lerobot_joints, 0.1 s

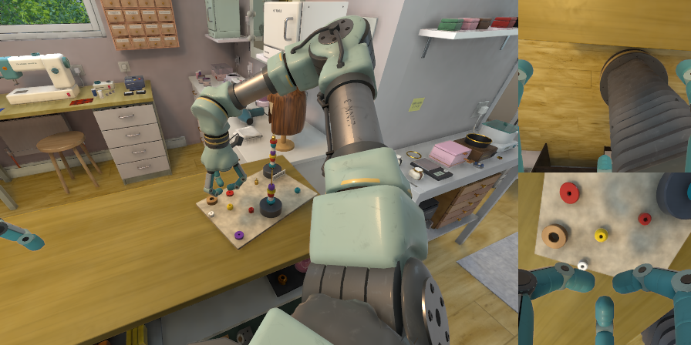R joints -36 125 17 103 -86 74 29, 434 -443 107, -1 -1 -100, -89 45 1, 19, tips 0 -19 132, 15 9 131, -15 9 131. L joints 113 14 -86 92 -109 121 -52, 452 8 263, 0 0 -100, 0 -100 0, 142, tips 0 82 147, 71 -41 147, -71 -41 147. Torso joints 304. Head -57 36. Camera 74 -76 535, 44 -68 -59, -83 -55 0
{"right_j1.pos": -36.1, "right_j2.pos": 124.8, "right_j3.pos": 16.6, "right_j4.pos": 103.0, "right_j5.pos": -86.5, "right_j6.pos": 73.8, "right_j7.pos": 29.0, "right_grip.pos": 14, "right_thumb_x.pos": 0.0, "right_thumb_y.pos": -18.9, "right_thumb_z.pos": 131.5, "right_index_x.pos": 14.7, "right_index_y.pos": 8.6, "right_index_z.pos": 131.0, "right_middle_x.pos": -14.9, "right_middle_y.pos": 8.6, "right_middle_z.pos": 131.1, "left_j1.pos": 112.9, "left_j2.pos": 13.7, "left_j3.pos": -86.5, "left_j4.pos": 91.5, "left_j5.pos": -109.1, "left_j6.pos": 121.2, "left_j7.pos": -51.5, "left_grip.pos": 100, "left_thumb_x.pos": 0.0, "left_thumb_y.pos": 82.0, "left_thumb_z.pos": 146.6, "left_index_x.pos": 71.1, "left_index_y.pos": -41.0, "left_index_z.pos": 146.5, "left_middle_x.pos": -71.1, "left_middle_y.pos": -41.0, "left_middle_z.pos": 146.5, "t1.pos": 304.2, "pan.pos": -56.6, "tilt.pos": 35.8}

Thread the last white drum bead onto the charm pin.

{"right_j1.pos": -47.9, "right_j2.pos": 128.5, "right_j3.pos": 21.9, "right_j4.pos": 100.6, "right_j5.pos": -85.8, "right_j6.pos": 65.5, "right_j7.pos": 34.5, "right_grip.pos": 17, "right_thumb_x.pos": 0.0, "right_thumb_y.pos": -19.8, "right_thumb_z.pos": 132.6, "right_index_x.pos": 17.1, "right_index_y.pos": 9.9, "right_index_z.pos": 132.6, "right_middle_x.pos": -17.2, "right_middle_y.pos": 9.9, "right_middle_z.pos": 132.7, "left_j1.pos": 112.9, "left_j2.pos": 13.7, "left_j3.pos": -86.5, "left_j4.pos": 91.5, "left_j5.pos": -109.1, "left_j6.pos": 121.2, "left_j7.pos": -51.5, "left_grip.pos": 100, "left_thumb_x.pos": 0.0, "left_thumb_y.pos": 82.0, "left_thumb_z.pos": 146.6, "left_index_x.pos": 71.1, "left_index_y.pos": -41.0, "left_index_z.pos": 146.5, "left_middle_x.pos": -71.1, "left_middle_y.pos": -41.0, "left_middle_z.pos": 146.5, "t1.pos": 304.2, "pan.pos": -56.6, "tilt.pos": 35.8}
